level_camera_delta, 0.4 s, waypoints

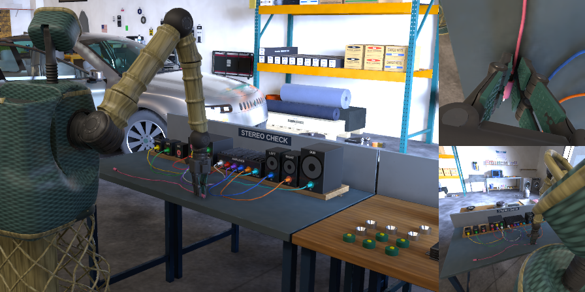R -76 691 2163, 0 100 0, 86 0 51, 11. Camera 711, 0 22 98, 100 -1 0

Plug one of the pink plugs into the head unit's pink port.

R478413599501446500489
